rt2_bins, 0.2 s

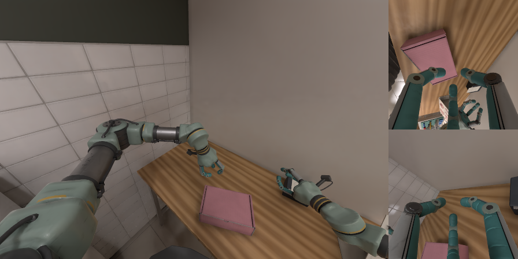R 646 -204 1021, 84 49 -24, -7 -33 -94, 34, tips 0 -25 146, 22 12 146, -21 12 147. L 536 108 1035, 22 -30 -93, 91 40 9, 35, tips 0 25 147, 22 -13 147, -22 -13 147. Base. Camera 110 33 1524, 79 32 -53, 38 -93 0

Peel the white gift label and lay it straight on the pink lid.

0 129 110 116 99 115 109 193 128 128 128 128 128 128 128 128 128 128 128 128 128 128 128 193 128 128 128 128 128 128 128 128 128 128 128 128
